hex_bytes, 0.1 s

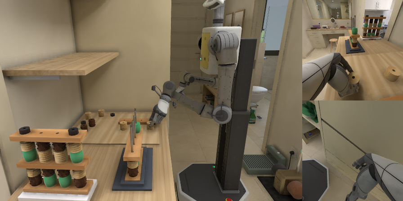R 249 558 1603, 38 93 0, -93 38 0, 104, tips 9 -10 133, 25 112 135, 7 113 135, -11 113 131. L -9 475 1044, -54 84 -3, -11 -3 99, 18, tips 15 -27 134, 16 -76 135, 7 -47 73, -11 -44 65. Base. Camera 1400, 0 31 95, 100 1 0

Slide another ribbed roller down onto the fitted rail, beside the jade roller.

800800800800800800000800800800800800800800800800800800800800800800800800800F8A8008008008008008008008007F38007FE7F3800800800
